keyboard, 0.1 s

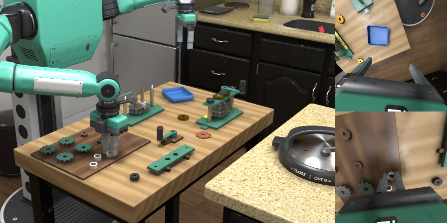R -163 674 1253, 1 100 0, 81 0 -59, 21. L 77 496 1852, 1 100 -1, -31 2 95, 110. Base. Camera 699, 1 40 92, 100 -1 0

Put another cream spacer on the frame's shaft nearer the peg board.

R> d1 r9 w1 x8
